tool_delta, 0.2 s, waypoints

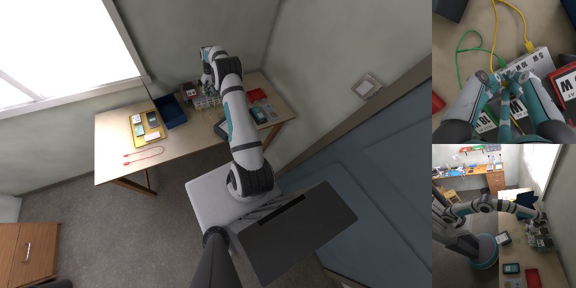R -40 727 772, 3 98 -17, -42 17 89, 21, tips 0 -15 147, 15 -5 147, 9 14 146, -11 20 149, -15 -5 147. Base. Camera 1692, 0 89 46, 100 0 0

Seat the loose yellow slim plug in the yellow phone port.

R502499497500500500496t500500500i500500500m494499498r509499497l499500500 B500500500
